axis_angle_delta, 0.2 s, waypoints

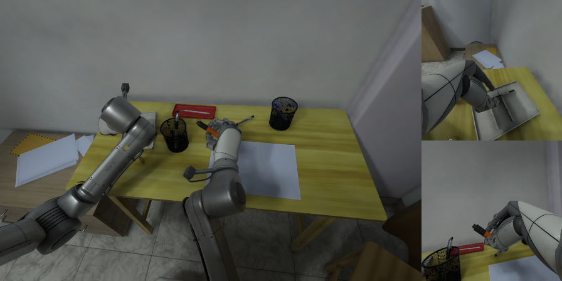R 608 -110 157, 70 50 -51, 71 -43 56, 9, tips 16 33 135, 25 59 135, 5 59 134, -12 69 132. L 659 218 87, 58 -2 -81, 16 -98 14, 9, tips 16 -32 134, 17 -69 135, 7 -47 79, -11 -44 71. Base. Camera 199 -199 627, 61 14 -78, 16 -99 -6

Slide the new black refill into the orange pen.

right position: 0.0 0.0 0.0; gripper: 0.0; thumb: 0.8 4.1 -1.9; index: -0.5 -2.4 -1.3; middle: 0.1 -1.2 -0.7; ring: 0.0 0.0 0.0
left position: -0.9 0.7 -0.2; rotation: 0.04 0.10 0.99 5.0; gripper: 0.9; thumb: 0.0 0.0 0.0; index: 0.0 0.0 0.0; middle: 0.0 0.0 0.0; ring: 0.0 0.0 0.0
base: 0.0 0.0 0.0
